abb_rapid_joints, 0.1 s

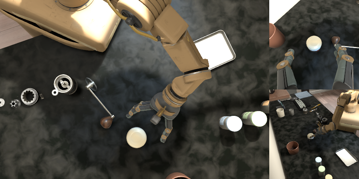R joints 12 67 74 140 -69 61, 392 -244 108, -17 -72 -68, -97 23 0, 104, tips 0 -59 123, 10 59 123, -10 59 123. Torso joints 443. Camera 341 -229 825, -4 9 -100, 91 42 0
MoveAbsJ [12.5,66.9,73.6,140.0,-69.5,61.0], vmax, fine, tool0;
g_MoveTo 104.2;
Set_thumb [0.0,-59.4,122.7];
Set_index [9.7,59.1,123.4];
Set_middle [-9.7,59.3,123.2];
Set_torso [442.6];

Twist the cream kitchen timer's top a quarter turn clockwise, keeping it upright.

MoveAbsJ [9.0,61.0,75.4,145.7,-74.8,60.2], vmax, fine, tool0;
g_MoveTo 105.9;
Set_thumb [0.0,-63.3,122.5];
Set_index [9.7,62.4,123.4];
Set_middle [-9.7,62.4,123.2];
